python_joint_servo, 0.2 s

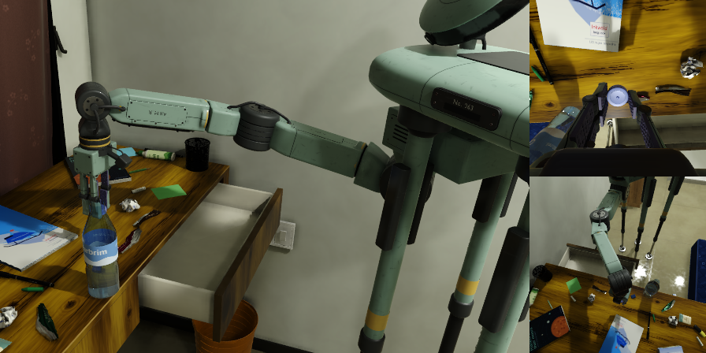R joints -39 99 -85 43 -88 99 -138, 568 599 867, 1 2 -100, 65 -76 -1, 33. Torso joints 569. Camera -460 786 1432, 77 -47 -43, -49 -87 7
arm.servo_j([-0.672, 1.730, -1.480, 0.750, -1.535, 1.730, -2.415])
arm.gripper.move(0.033)
torso.move(0.569)

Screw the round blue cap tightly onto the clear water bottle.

arm.servo_j([-0.715, 1.798, -1.457, 0.735, -1.510, 1.787, -2.473])
arm.gripper.move(0.000)
